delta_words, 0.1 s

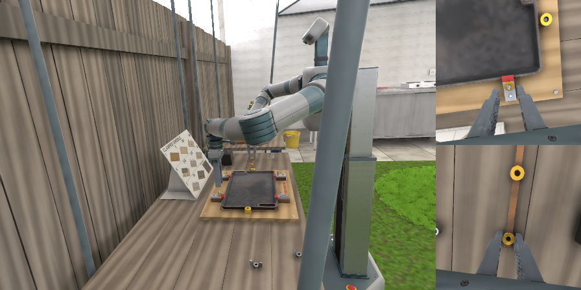R 187 574 1690, 0 100 0, -98 0 20, 23. L -33 482 1100, 0 100 0, -17 0 -99, 34. Base. Camera 1372, -2 27 96, 100 8 0

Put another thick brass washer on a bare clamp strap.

R up 12 near 1 tipaway 0 close 8 L right 0 tipaway 0 open 1 B500500500
